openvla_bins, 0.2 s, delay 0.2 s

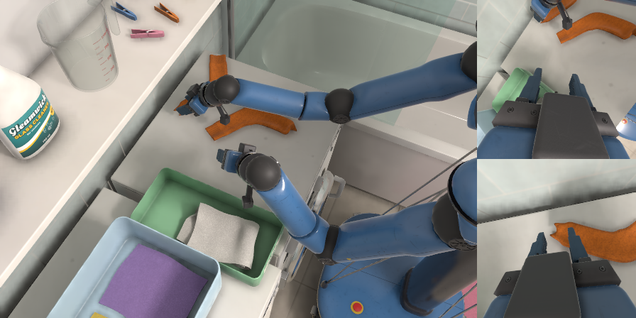R -166 -171 1392, -60 9 79, 46 -77 44, 44. L -16 -5 1145, -31 -16 94, 93 17 33, 56. Base. Camera 1995, 0 -53 -85

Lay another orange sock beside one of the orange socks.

122 129 134 128 128 128 118 128 128 128 128 128 128 151 128 128 128
